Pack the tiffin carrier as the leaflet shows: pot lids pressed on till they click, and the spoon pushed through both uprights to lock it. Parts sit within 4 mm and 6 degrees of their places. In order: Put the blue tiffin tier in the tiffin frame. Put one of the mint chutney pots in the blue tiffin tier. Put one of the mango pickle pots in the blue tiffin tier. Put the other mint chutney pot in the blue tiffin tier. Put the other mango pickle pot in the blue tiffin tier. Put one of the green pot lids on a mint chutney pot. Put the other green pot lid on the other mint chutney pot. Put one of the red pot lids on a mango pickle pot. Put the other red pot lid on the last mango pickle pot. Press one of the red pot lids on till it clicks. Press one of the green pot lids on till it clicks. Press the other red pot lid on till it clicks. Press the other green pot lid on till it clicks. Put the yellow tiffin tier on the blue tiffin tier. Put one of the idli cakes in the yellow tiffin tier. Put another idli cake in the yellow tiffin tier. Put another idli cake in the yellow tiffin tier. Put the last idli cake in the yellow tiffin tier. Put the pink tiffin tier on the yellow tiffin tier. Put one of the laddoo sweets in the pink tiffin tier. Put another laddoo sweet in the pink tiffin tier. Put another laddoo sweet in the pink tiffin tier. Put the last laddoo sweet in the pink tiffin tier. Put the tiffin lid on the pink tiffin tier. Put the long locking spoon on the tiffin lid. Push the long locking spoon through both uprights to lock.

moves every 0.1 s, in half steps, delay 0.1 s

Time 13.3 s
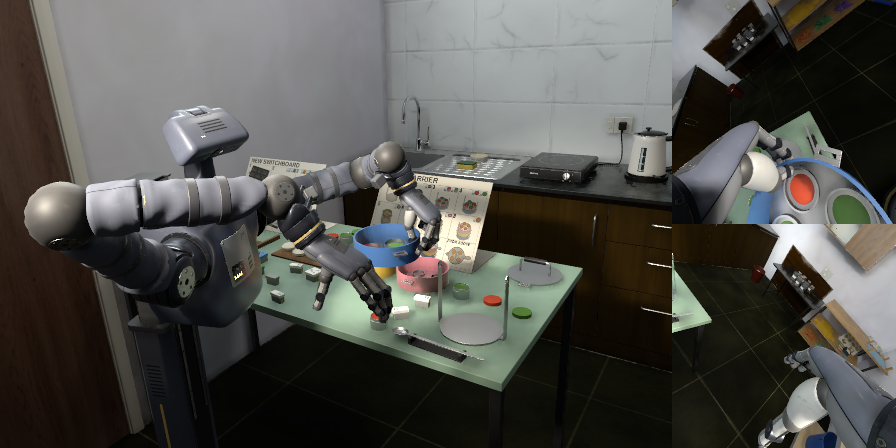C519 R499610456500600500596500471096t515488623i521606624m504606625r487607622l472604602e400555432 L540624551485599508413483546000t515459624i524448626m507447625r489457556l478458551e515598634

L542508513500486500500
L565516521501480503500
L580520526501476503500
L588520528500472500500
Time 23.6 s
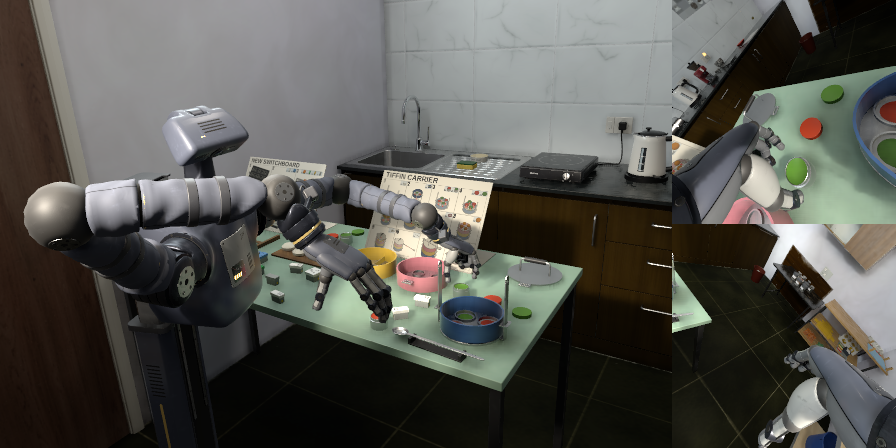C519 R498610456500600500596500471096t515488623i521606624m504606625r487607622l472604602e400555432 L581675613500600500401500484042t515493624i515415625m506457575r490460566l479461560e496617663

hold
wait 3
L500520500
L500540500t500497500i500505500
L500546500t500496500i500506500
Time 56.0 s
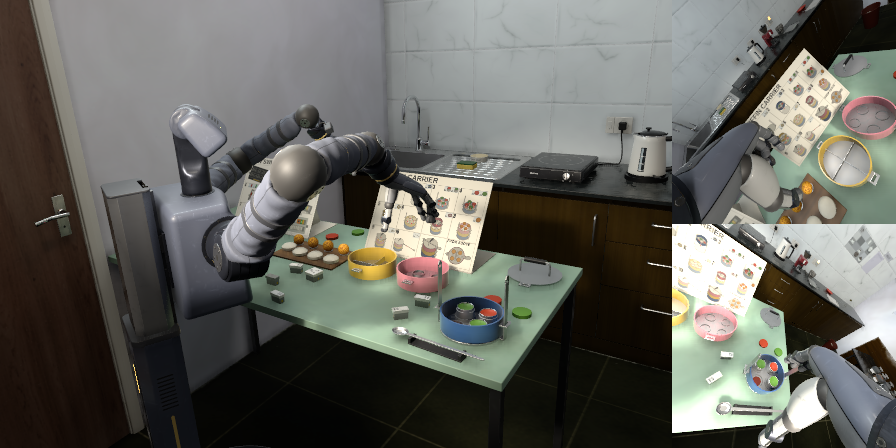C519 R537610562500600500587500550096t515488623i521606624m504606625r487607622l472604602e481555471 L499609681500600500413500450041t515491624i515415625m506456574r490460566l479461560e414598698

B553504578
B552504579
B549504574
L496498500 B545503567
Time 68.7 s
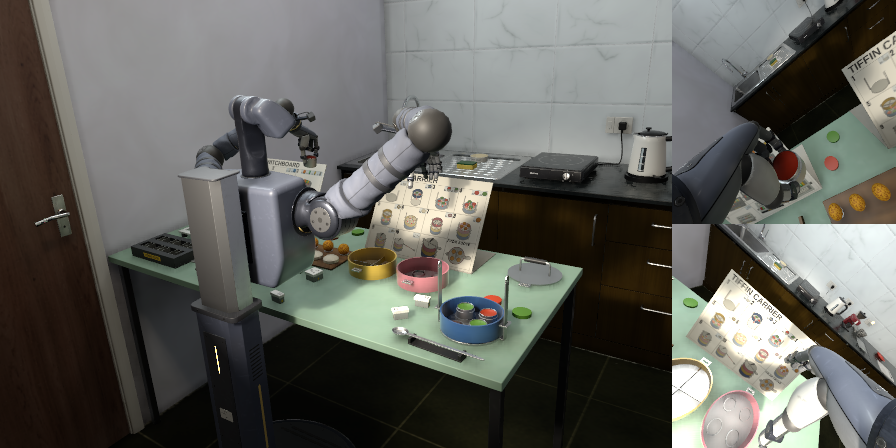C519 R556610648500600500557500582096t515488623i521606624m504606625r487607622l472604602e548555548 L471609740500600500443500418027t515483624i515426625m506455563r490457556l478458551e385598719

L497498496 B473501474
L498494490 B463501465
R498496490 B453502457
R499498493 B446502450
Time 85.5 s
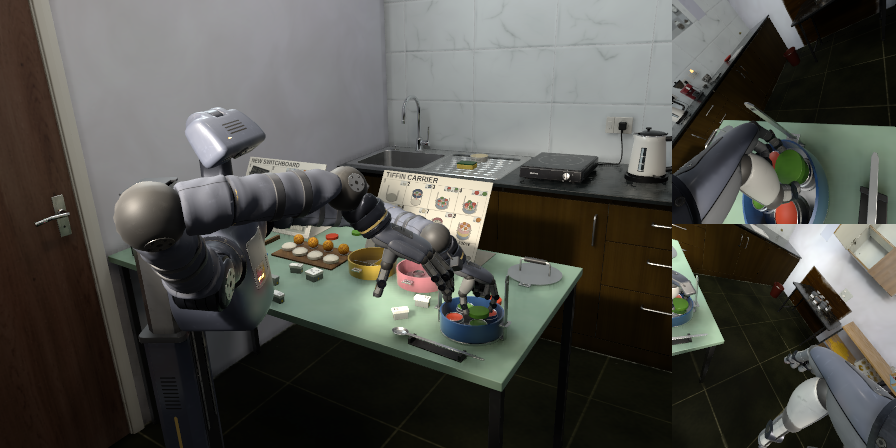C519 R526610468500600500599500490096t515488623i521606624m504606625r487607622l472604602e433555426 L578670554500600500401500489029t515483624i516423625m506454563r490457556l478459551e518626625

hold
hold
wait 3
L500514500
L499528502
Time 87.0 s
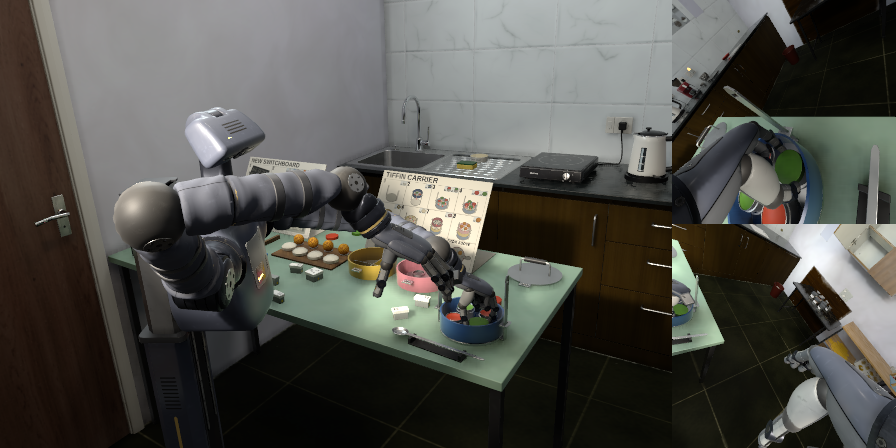C519 R526610468500600500599500490096t515488623i521606624m504606625r487607622l472604602e433555426 L578678554500600500401500489029t515483624i516423625m506454563r490457556l478459551e517630625

Lt499500500i500501500
L500500500t500502500i500499500
Lt500502500i500497500
Lt500502500
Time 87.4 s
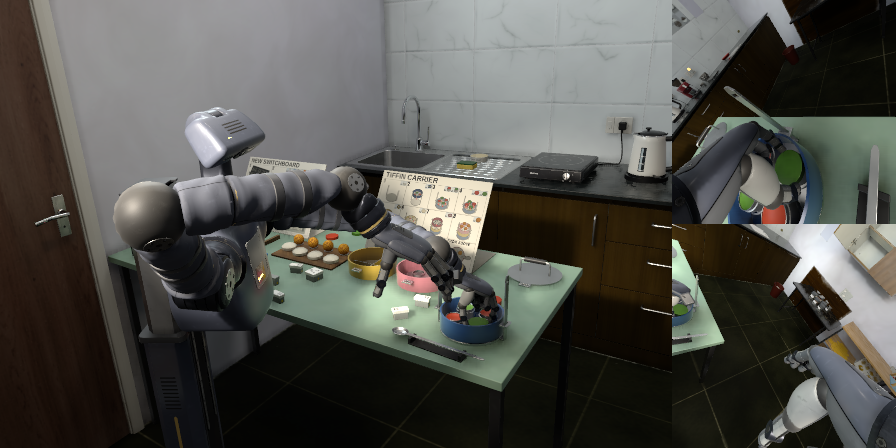C519 R526610468500600500599500490096t515488623i521606624m504606625r487607622l472604602e433555426 L578678554500600500401500489032t515485624i515422625m506454563r490457556l478459551e517630625

hold
L500486500m500501503r500502502l500501502
L500462500m500502507r500501504l501503503
L500432500t500506500i500494500m500502507r500503504l501502505e508462502
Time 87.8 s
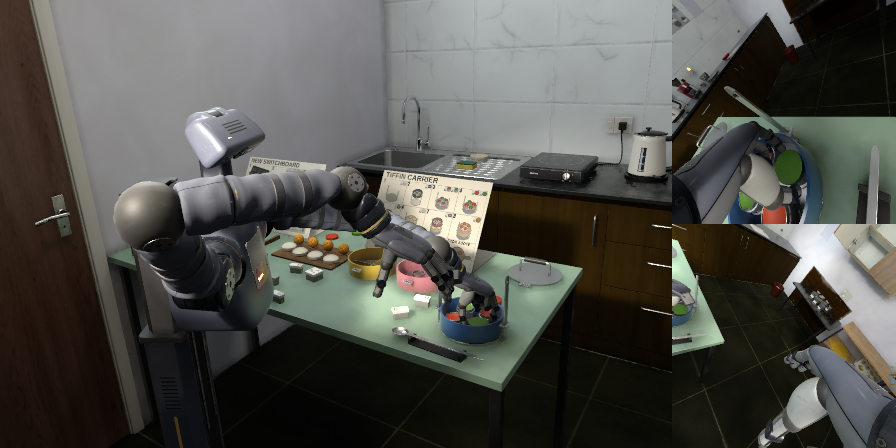C519 R526610468500600500599500490096t515488623i521606624m504606625r487607622l472604602e433555426 L578677554500600500401500489035t515487624i515420625m506455563r490458556l478459552e517629625

L500410500m500501507r500501506e510448502
L497396505r500500504
L494394513502498501500m500500503r500500504l500500502
L490400531
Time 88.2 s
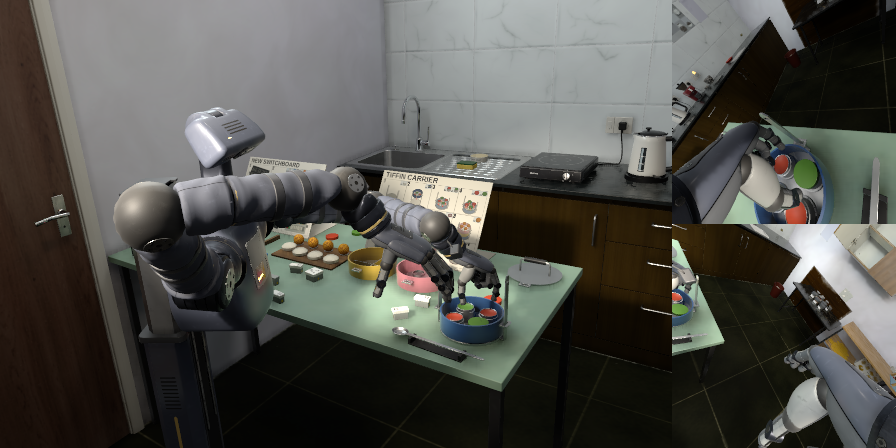C519 R525610468500600500599500490096t515488623i521606624m504606625r487607622l472604602e433555426 L578659555500600500401500489042t515492624i515414625m506457572r490460563l479461557e518620625

L482414553504498502500r500500502l500500502
L475436577504496502500
L470460592504496502500r500500501
L467480599505496503500l501500501e462484577
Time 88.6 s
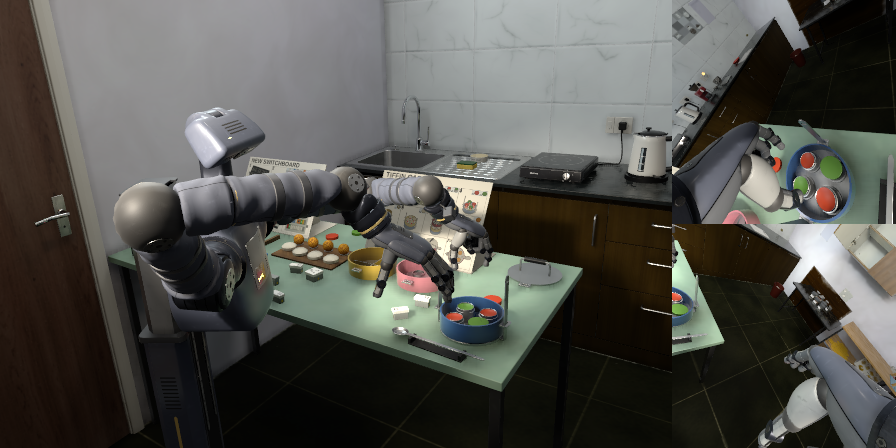C519 R526610468500600500599500490096t515488623i521606624m504606625r487607622l472604602e433555426 L574641565500600502401500487043t515493624i515414625m506457574r490460565l478461559e516612633

L466492601506496501500
L466498601505496503500
L466500601505496503500
L468502602505496503500
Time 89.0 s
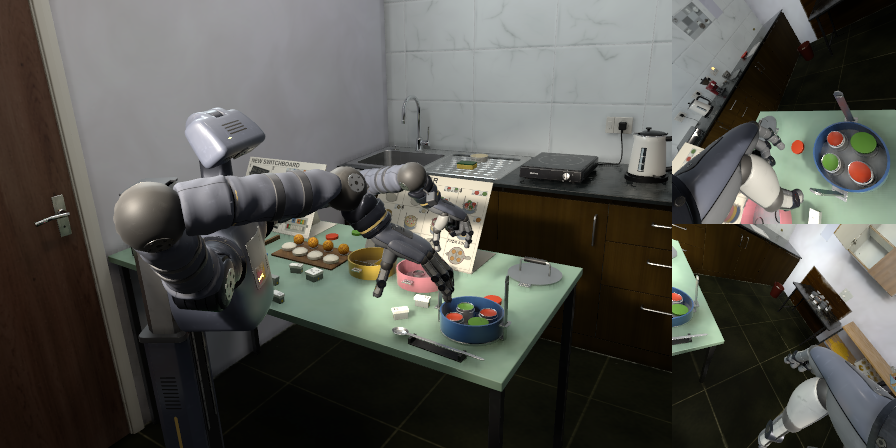C519 R526610468500600500600500490096t515488623i521606624m504606625r487607622l472604602e433556426 L567638587499600505401500484043t515493624i515414625m506457574r490460566l479461560e507611650

L467500604505494503500
L465498603505494503500
L466498601505496503500e426492560
L466500601505496503500e421490556
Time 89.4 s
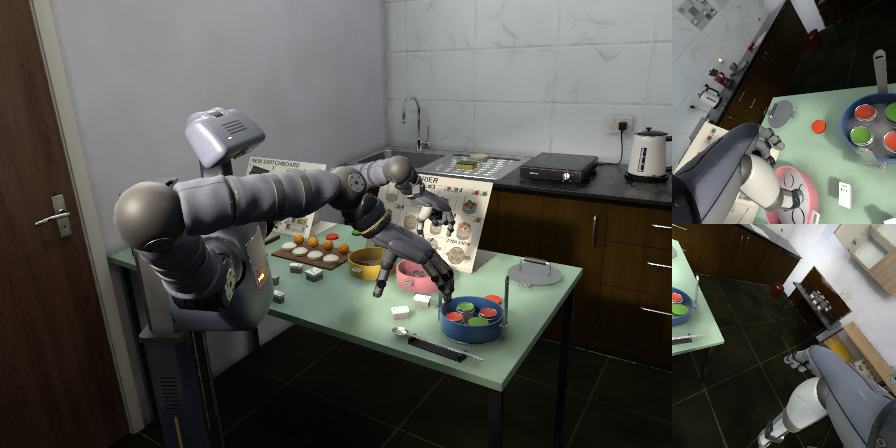C519 R526610468500600500599500490096t515488623i521606624m504606625r487607622l472604602e433556426 L560638609497600509402499480043t515493624i515414625m506457574r490460566l479461560e492611665

L466500601506496501500
L466500601506496501500
L468498602505496503500
L468500602504496502500
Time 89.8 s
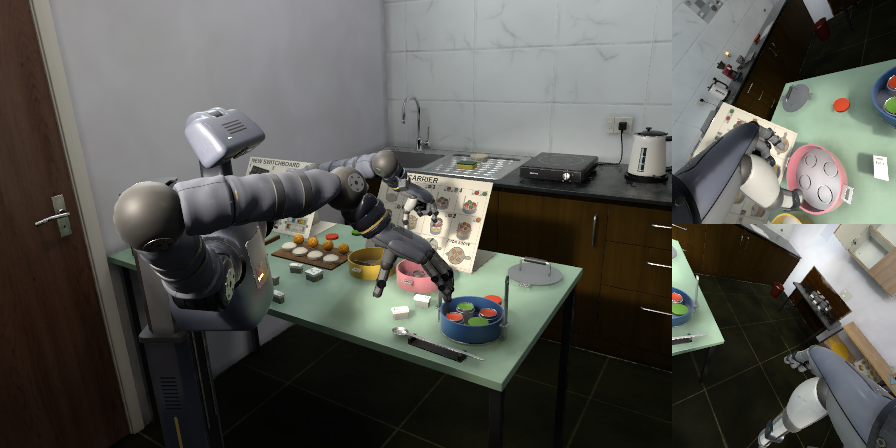C519 R526610468500600500599500490096t515488623i521606624m504606625r487607622l472604602e433555426 L552638631496599513403499477043t515493624i515414625m506457574r490460566l479461560e475610676

L466500601504494502500
L465498603505494503500
L465498603505496503500
L466500601506496501500
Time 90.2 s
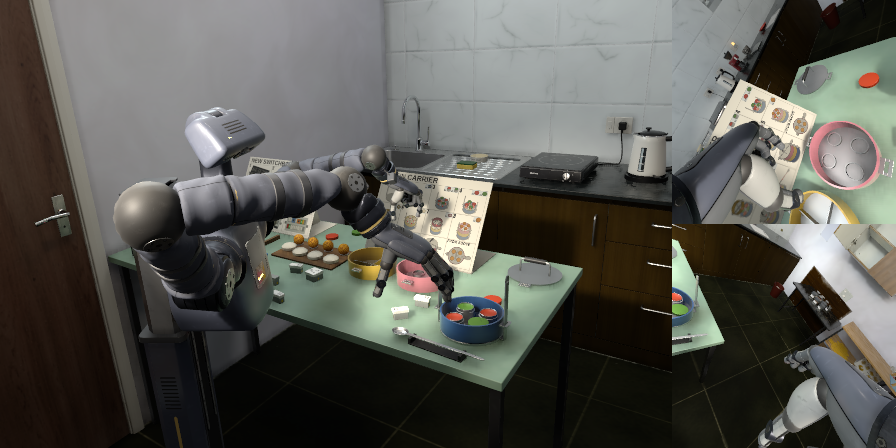C519 R525610468500600500599500490096t515488623i521606624m504606625r487607622l472604602e433555426 L544638657494598516404498474043t515493624i515414625m506457574r490460566l479461560e453608682

L468500602506496501500
L466500601506496501500
L466500601504494500500
L466500601504494502500e453498500
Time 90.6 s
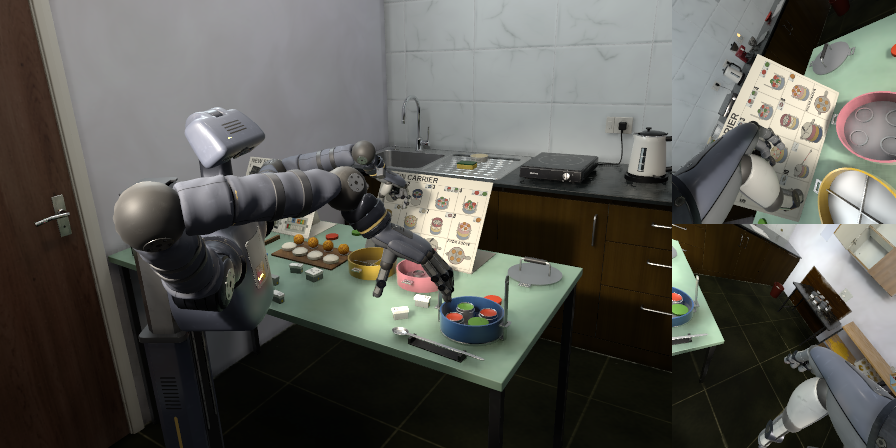C519 R526610468500600500599500490096t515488623i521606624m504606625r487607622l472604602e433555426 L538638676493598520404499471043t515493624i515414625m506457574r490460566l479461560e443606683

L466500601505496503500
L468498602506496501500
L465500603506496501500
L466498601506496501500
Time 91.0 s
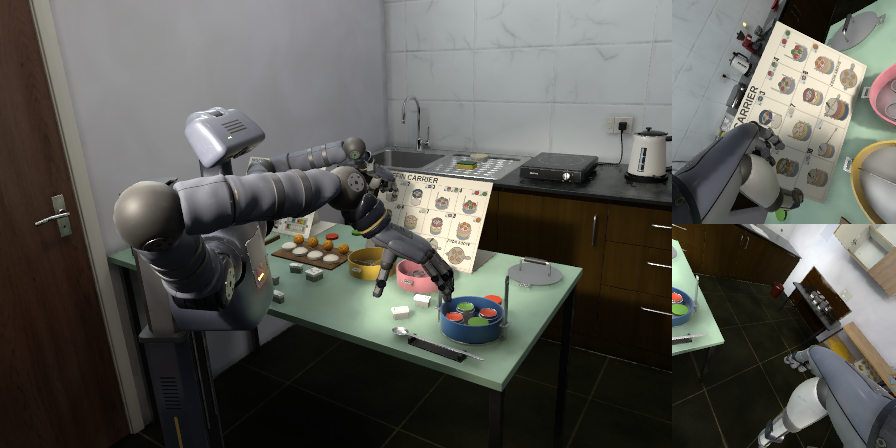C519 R526610468500600500599500490096t515488623i521606624m504606625r487607622l472604602e433555426 L531638698491597523405499468043t515493624i515414625m506457574r490460566l479461560e433605683

L466498601505496503500
L468500602505494503500
L468500602506494501500e496506500
L466500601506496501500
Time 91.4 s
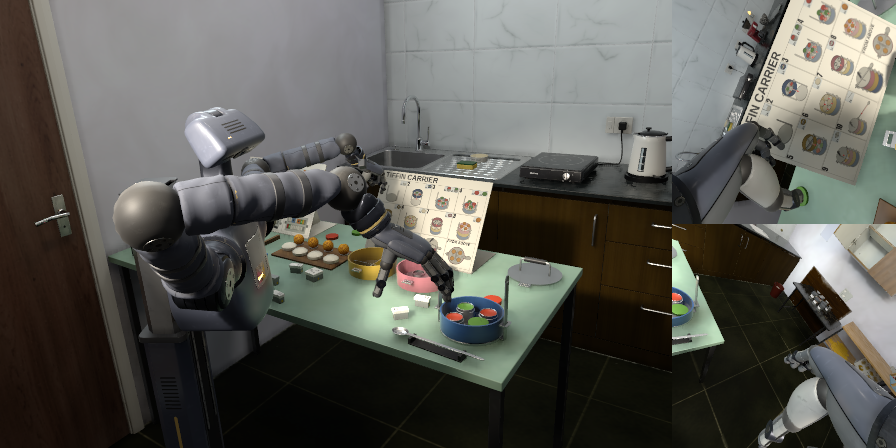C519 R526610468500600500599500490096t515488623i521606624m504606625r487607622l472604602e433555426 L522638723488596527407499464043t515493624i515414625m506457574r490460566l479461560e429605683

L466502601504496500500
L467512599506496501500
L469526596506496501500
L475550583506496501500
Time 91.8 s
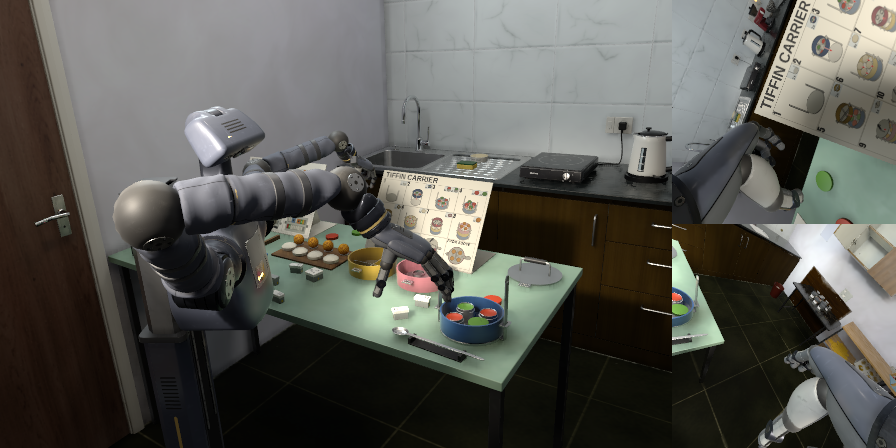C519 R525610468500600500599500490096t515488623i521606624m504606625r487607622l472604602e433555426 L516639742488595529408500461043t515493624i515414625m506457574r490460566l479461560e431605683

L479576565
L487594542502498501500
L493602521
L499604506
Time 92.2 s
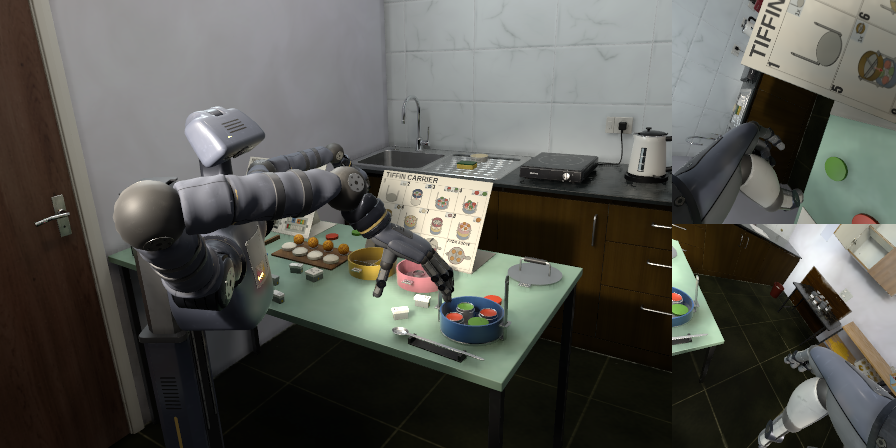C519 R525610468500600500599500490096t515488623i521606624m504606625r487607622l472604602e433555426 L511654757486594531409500459043t515493624i515414625m506457574r490460566l479461560e435606683

L499602502
L500586500
L498564499
L501538498
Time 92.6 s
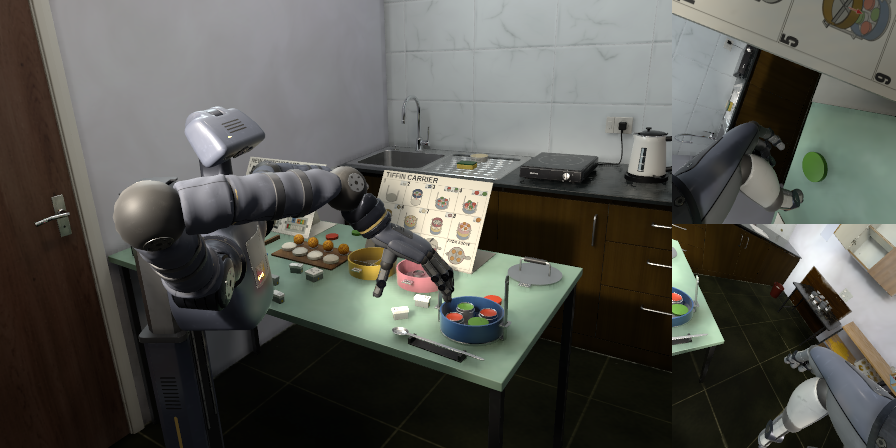C519 R526610468500600500599500490096t515488623i521606624m504606625r487607622l472604602e433555426 L511675758486594531409500459043t515493624i515414625m506457574r490460566l479461560e439608683

L498516499
L501504498
L501500498
hold
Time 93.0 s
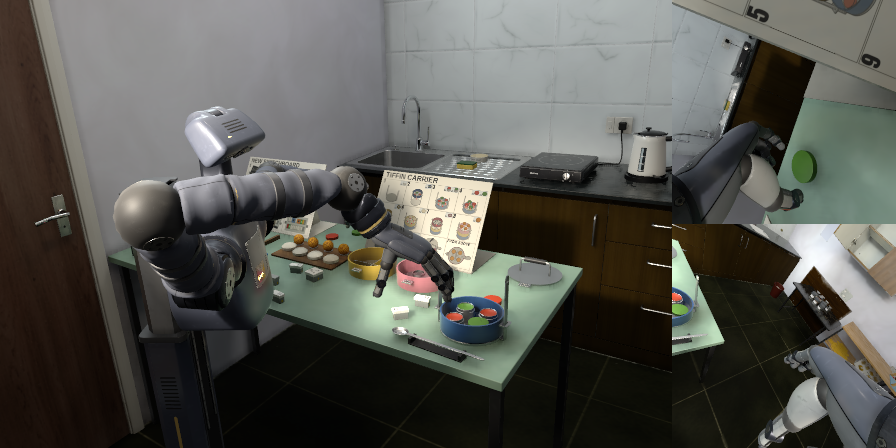C519 R525610468500600500599500490096t515488623i521606624m504606625r487607622l472604602e433555426 L511680758486594531409500459043t515493624i515414625m506457574r490460566l479461560e440608683

hold
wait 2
L500516500
L500532500t500496500i500504500
L502536501i500505500
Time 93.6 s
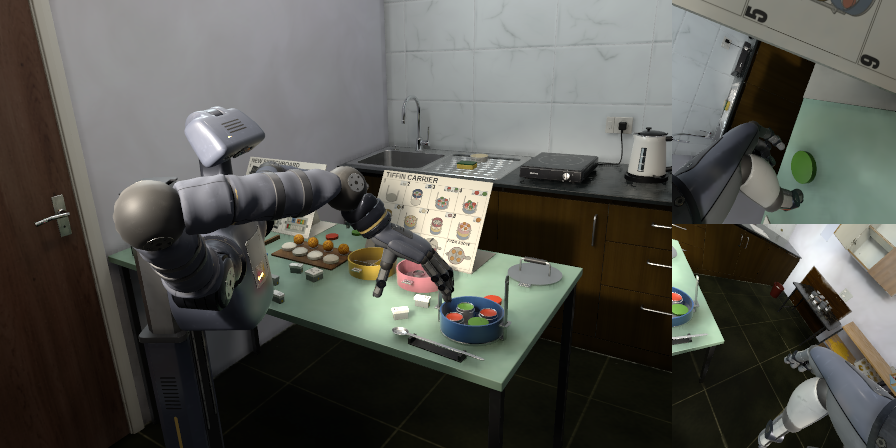C519 R525610468500600500599500490096t515488623i521606624m504606625r487607622l472604602e433555426 L511681758486594531409500459043t515493624i515414625m506457574r490460566l479461560e441608683

L502530501t500496500i500505500
L500518500t500496500i500505500
Lt500496500i500505500
Li500505500
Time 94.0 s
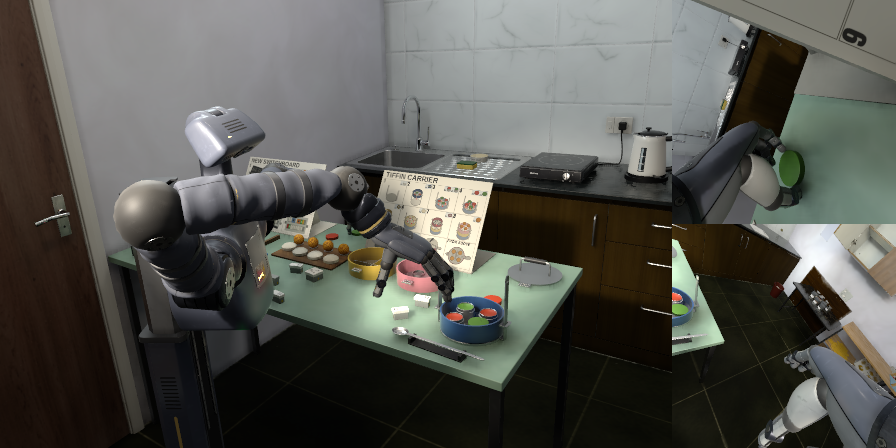C519 R526610468500600500599500490096t515488623i521606624m504606625r487607622l472604602e433555426 L511687758486594531409500459035t515489624i515420625m506457574r490460566l479461560e444610683

Lt500496500i500505500
Lt500496500i500505500
Lt501498500i501503500
Lt501491499i501510499m500500498r500500498l500500498
Lt502485498i502516497m500500497r500500497
Lt501483497i502518496m500500497r500500497l501500497
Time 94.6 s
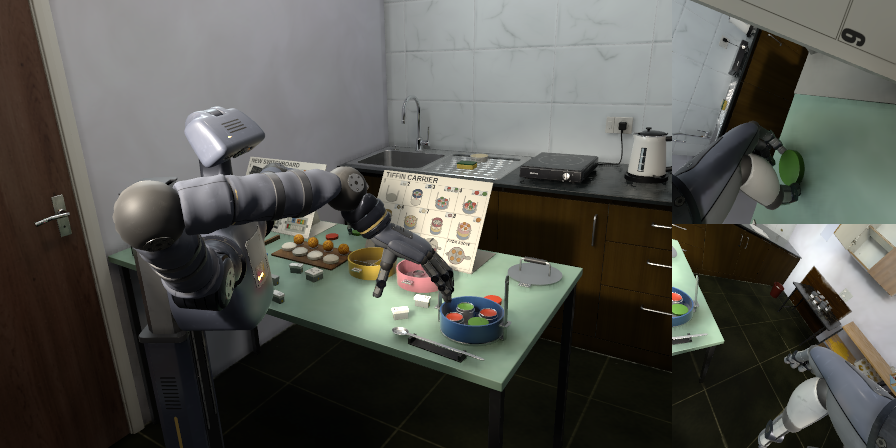C519 R525610468500600500599500490096t515488623i521606624m504606625r487607622l472604602e433555426 L511687758486594531409500459030t515485624i515424626m506457573r490460565l479461558e444610683

Lt501481497i502519496m500500497r500500497
L500498500m500500497r500500497l501499497
L500476500m500500497r500500497
L500448500m500500497r500500497l500500498
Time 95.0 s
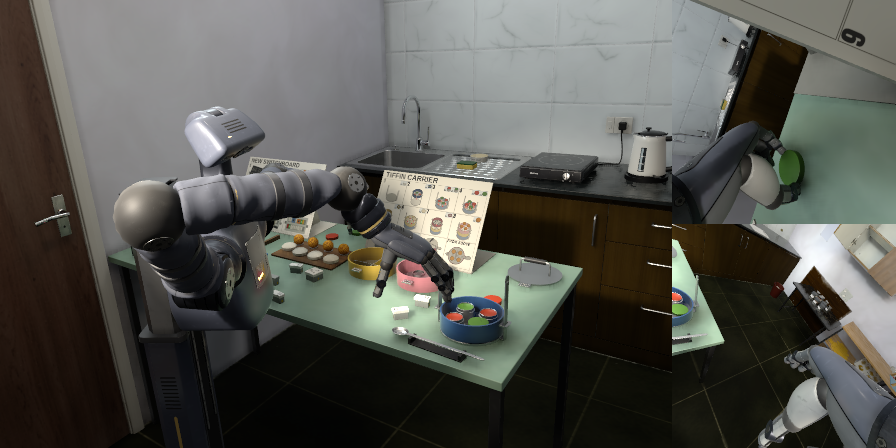C519 R526610468500600500599500490096t515488623i521606624m504606625r487607622l472604602e433555426 L511686758486594531409500459029t515485624i515425625m506457568r490460561l479460555e443609683

L498416499m500500497r500499497l500500498e460494501
L499396497e461496498
L501388498m500499497r500499498l500499498
L503390493
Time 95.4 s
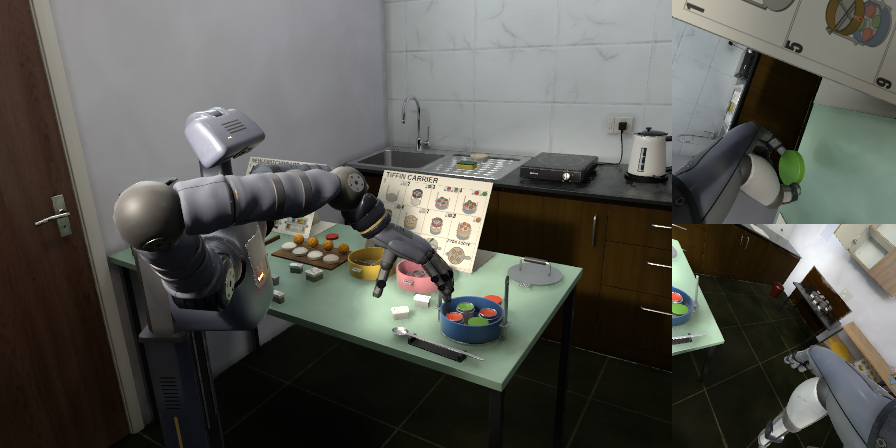C519 R525610468500600500599500490096t515488623i521606624m504606625r487607622l472604602e433555426 L511668758486594531409500459029t515485624i515425625m506457565r490459558l479460553e437608683

L507394479
L512400464502502501500m500499499r499499499l500499499
L519412445502504501500
L526426426500504500500
